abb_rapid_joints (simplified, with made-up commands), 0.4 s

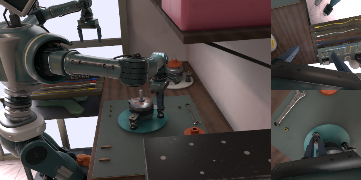R joints 87 69 -100 101 -94 77 99, 436 -375 890, 0 0 -100, -92 -40 0, 14. L joints 102 43 -86 96 -80 101 -100, 473 204 1082, 0 0 -100, -45 89 0, 110. Torso joints 400. Base. Camera -297 -1071 1455, 58 69 -44, 74 -67 -6
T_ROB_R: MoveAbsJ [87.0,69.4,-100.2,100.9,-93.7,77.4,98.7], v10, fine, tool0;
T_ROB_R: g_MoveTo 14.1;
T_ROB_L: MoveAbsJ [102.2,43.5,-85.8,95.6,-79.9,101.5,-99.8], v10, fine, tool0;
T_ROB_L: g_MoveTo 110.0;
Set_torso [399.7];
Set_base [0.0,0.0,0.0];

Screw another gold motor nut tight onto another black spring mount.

T_ROB_R: MoveAbsJ [86.3,69.4,-99.5,101.0,-94.3,77.3,150.1], v10, fine, tool0;
T_ROB_R: g_MoveTo 7.3;
T_ROB_L: MoveAbsJ [102.1,43.5,-85.8,95.6,-79.9,101.4,-99.8], v10, fine, tool0;
Set_base [0.1,0.1,0.0];
